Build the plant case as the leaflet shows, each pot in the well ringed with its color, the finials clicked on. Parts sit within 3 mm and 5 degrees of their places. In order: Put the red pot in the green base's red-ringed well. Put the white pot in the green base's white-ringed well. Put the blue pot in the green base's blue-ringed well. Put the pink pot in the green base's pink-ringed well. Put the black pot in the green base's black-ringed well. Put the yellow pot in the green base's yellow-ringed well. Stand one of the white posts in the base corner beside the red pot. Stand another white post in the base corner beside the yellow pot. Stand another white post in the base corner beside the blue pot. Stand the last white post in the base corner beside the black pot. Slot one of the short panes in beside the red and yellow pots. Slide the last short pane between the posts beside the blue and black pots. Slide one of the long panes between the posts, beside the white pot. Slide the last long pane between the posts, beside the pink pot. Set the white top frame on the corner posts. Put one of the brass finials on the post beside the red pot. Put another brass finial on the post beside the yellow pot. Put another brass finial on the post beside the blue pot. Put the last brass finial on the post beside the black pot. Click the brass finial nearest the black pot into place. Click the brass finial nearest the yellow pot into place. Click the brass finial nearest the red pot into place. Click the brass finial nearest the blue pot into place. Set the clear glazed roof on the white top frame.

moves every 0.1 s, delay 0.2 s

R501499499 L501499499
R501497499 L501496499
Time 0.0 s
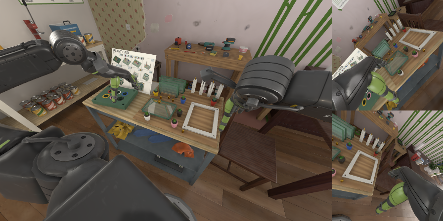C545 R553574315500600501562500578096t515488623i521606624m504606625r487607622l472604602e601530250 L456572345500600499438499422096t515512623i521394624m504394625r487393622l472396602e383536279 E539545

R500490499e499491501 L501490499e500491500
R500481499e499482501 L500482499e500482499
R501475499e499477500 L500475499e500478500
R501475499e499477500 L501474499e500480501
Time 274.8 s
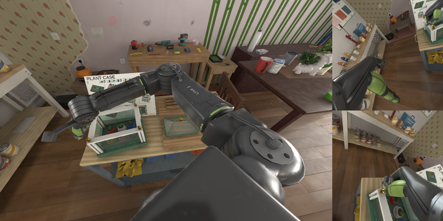C548 R407611313496600492409500542000t535565602i521542564m505540564r490538560l478537555e502555338 L376572213501600500563499422096t515512623i521394624m504394625r487393622l472396602e425535127 E461548

R487499545e494501497 Le500499500
R489499538500500500500e491503495
R492499531e491503495 Le501497500
R495506523
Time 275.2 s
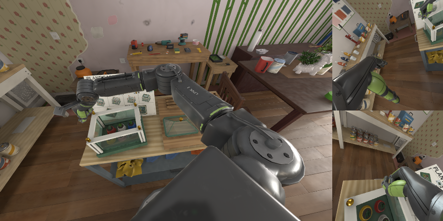C548 R401611334497599490409501542000t535565602i521542564m505540564r490538559l478537555e502556338 L376573213501600500563499422096t515512623i521394624m504394625r487393622l472396602e425536127 E461548

R497512514
R498517507
R501524503
R502524501
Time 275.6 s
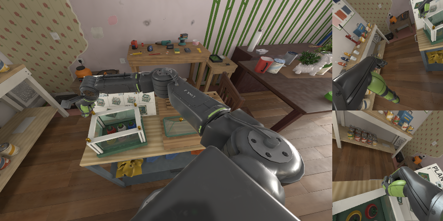C548 R398614343497599490409501542000t535565602i521542564m505540564r490538559l478537555e499558336 L377572213501600500563499422096t515512623i521394624m504394625r487393622l472396602e426535127 E461548

R502522499
R504522499
R505521500
hold
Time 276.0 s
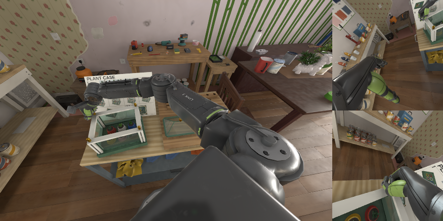C548 R397620344495600492409499541000t535565602i521542564m505540562r490537558l478537555e497563336 L376572213501600500563500422096t515512623i521394624m504394625r487393622l472396602e425535128 E461548

Rr500500502
Rm500500503
R506514500
R506503500
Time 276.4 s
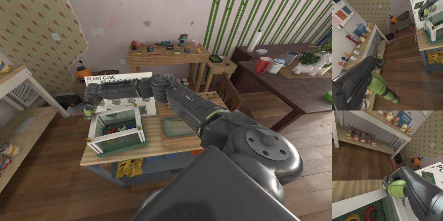C548 R396620345495600493409498541000t535565602i521542564m505540562r490537557l478537555e497563336 L376572213501600500563500422096t515512623i521394624m504394625r487393622l472396602e425535128 E461548

R505490500m501500503e502492502
R504476501r500501501e502484503
R514471504 Le500502500
R532480507m500500499r500500499
